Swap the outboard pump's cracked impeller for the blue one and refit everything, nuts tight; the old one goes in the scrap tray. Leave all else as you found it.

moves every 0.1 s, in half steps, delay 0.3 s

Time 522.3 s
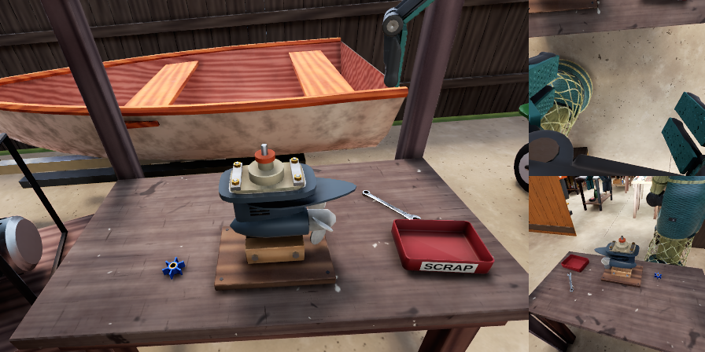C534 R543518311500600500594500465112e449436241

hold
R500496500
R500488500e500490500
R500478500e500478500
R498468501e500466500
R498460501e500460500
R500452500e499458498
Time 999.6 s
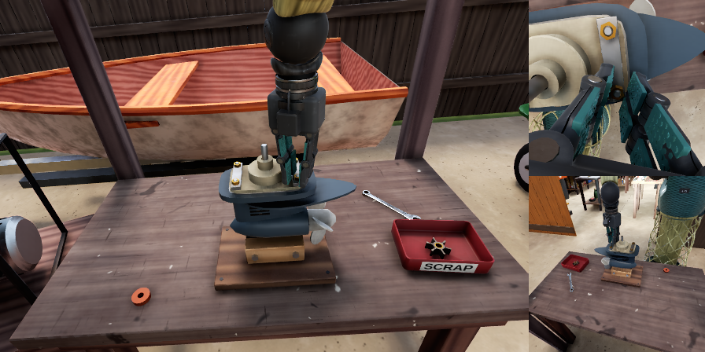C534 R510570358500600501592500461018e524415288

R500502500
R500502500500504500500
R500502500500524500500
R500502500500548500500
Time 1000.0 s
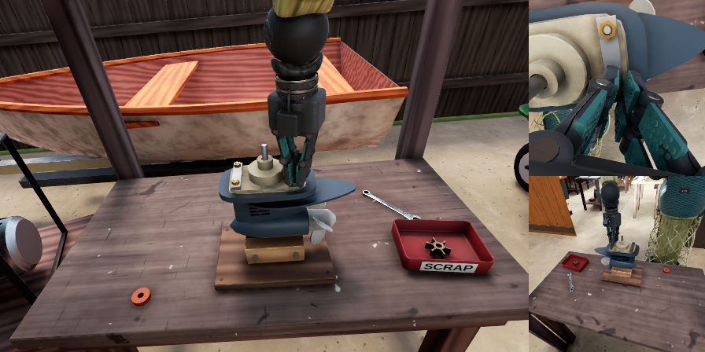C534 R510570357500600501592500460008e524415288

R498502501498576501500
R498502501498596501500e436484524
R498502501500606500500
R498502501499608498500e428486526
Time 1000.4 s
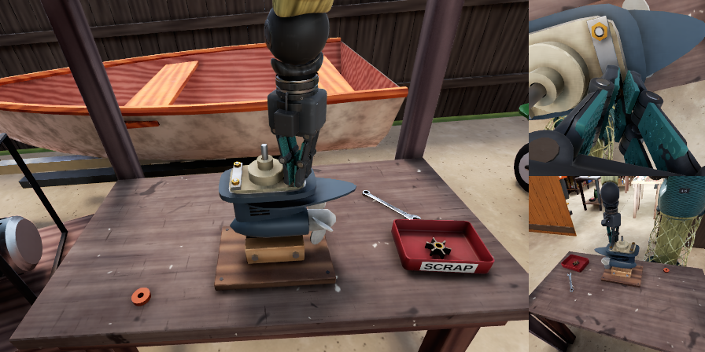C534 R510570357500600501584501445007e520413289

R498502501499608498500
R500502500500606500500
R500500500500608500500
R498500501500608500500
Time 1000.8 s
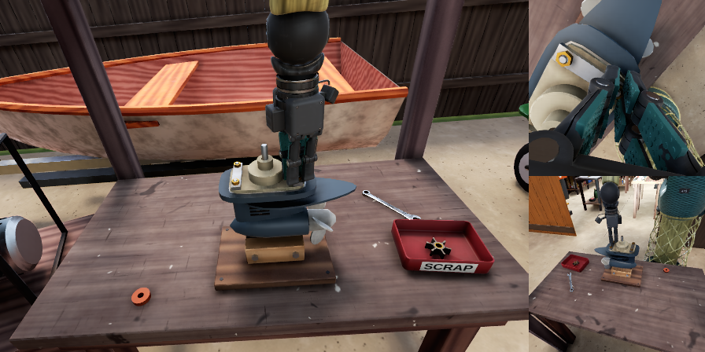C534 R510570357500600500524500403007e506410294

R498500501500608500500e429500524
R498500501499600498500
R498500501499562498500
hold
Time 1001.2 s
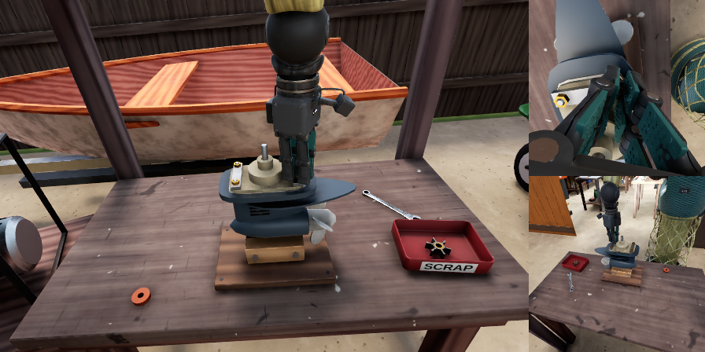C534 R510570357499600500448500415007e491409299

hold
R500500500500498500500
R498500501500496500511
hold
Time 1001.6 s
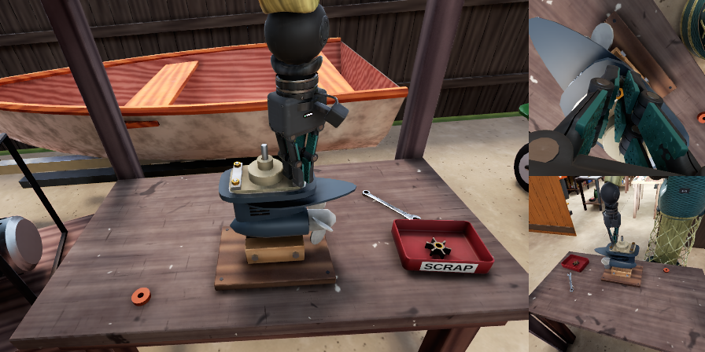C534 R510570357500600500415500448007e481409302

hold
hold
hold
hold
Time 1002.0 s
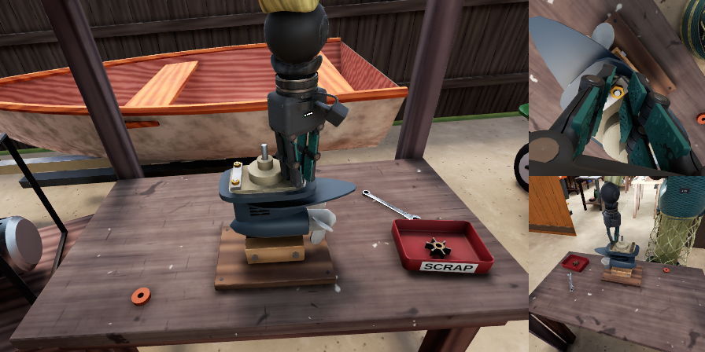C534 R510570357500600500415500447018e481409302

R500480500
R503460501500498500540
R515454510500498500540e507478476
R535462522500498500540e522492486
R563482538500500500540
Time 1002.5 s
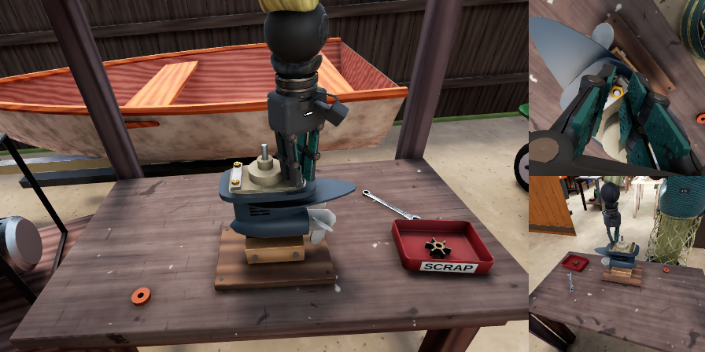C534 R510568357500600500415500447018e481408301

R583498550500500500540
R589506553500498500540
R592508554500498500540
R592516554500498500530
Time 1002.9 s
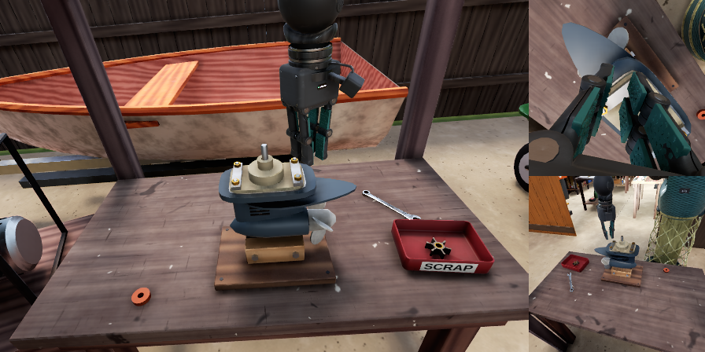C534 R517560362500600500416500446019e484407298

R589524553502498499500
R587530554502496499500
R585536554e563566527
R580546549502498499500
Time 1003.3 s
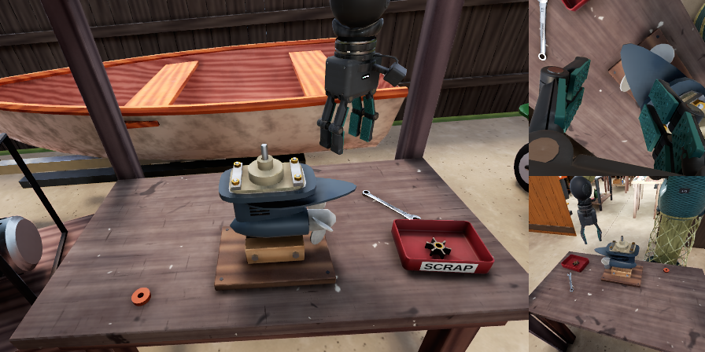C534 R537562374499600500417499445070e496416304

R578556546502498499500
R572568543502498499500
R563576538502496499500
R553586534
